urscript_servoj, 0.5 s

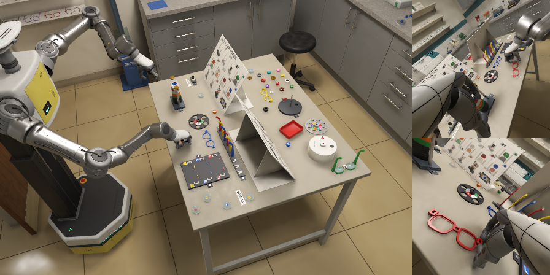R joints 58 32 -75 79 41 -44 44, 741 -53 0, 0 0 -100, 87 49 0, 2, tips 18 37 120, 19 64 120, 7 47 75, -11 44 67. L joints 55 82 -64 134 51 -56 58, 568 270 213, 0 0 -100, -94 34 0, 21, tips 15 -25 122, 17 -77 123, 7 -47 80, -11 -43 71. Torso joints 807. Base. Camera 908 -1181 1298, -2 67 -74, 100 -4 -7
servoj([1.0075, 0.5498, -1.3114, 1.3834, 0.7127, -0.7694, 0.7696]) # right
rq_move(250) # right
set_thumb([0.018, 0.037, 0.120]) # right
set_index([0.019, 0.064, 0.120]) # right
set_middle([0.007, 0.047, 0.075]) # right
set_ring([-0.011, 0.044, 0.067]) # right
servoj([0.9564, 1.4307, -1.1198, 2.3443, 0.8889, -0.9705, 1.0086]) # left
rq_move(203) # left
set_thumb([0.015, -0.025, 0.122]) # left
set_index([0.017, -0.077, 0.123]) # left
set_middle([0.007, -0.047, 0.080]) # left
set_ring([-0.011, -0.043, 0.071]) # left
set_torso([0.807])
set_base([0.000, 0.000, 0.0000])

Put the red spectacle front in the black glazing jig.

servoj([1.0063, 0.5506, -1.3134, 1.3834, 0.7148, -0.7723, 0.7681]) # right
rq_move(232) # right
set_thumb([0.017, 0.032, 0.122]) # right
set_index([0.018, 0.069, 0.124]) # right
set_middle([0.007, 0.047, 0.076]) # right
set_ring([-0.011, 0.045, 0.068]) # right
servoj([0.9580, 1.4300, -1.1198, 2.3429, 0.8911, -0.9710, 1.0072]) # left
rq_move(204) # left
set_thumb([0.015, -0.025, 0.123]) # left
set_index([0.017, -0.077, 0.124]) # left
set_base([0.000, 0.000, -0.0001])
